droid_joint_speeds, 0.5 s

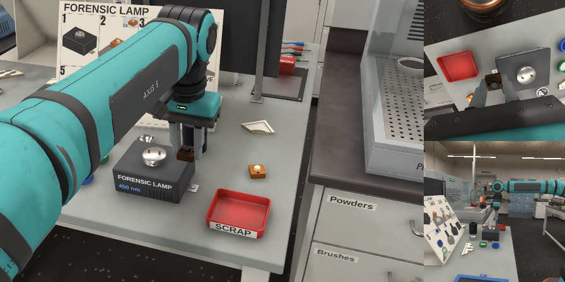R joints -20 -1 93 0 88 -2, 608 200 115, 0 0 -100, -37 93 0, 31. Camera 156 -203 561, 65 50 -57, 62 -79 2

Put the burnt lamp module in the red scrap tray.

[0.32, -0.04, 0.17, 0.02, -0.12, -0.30, 0.80]
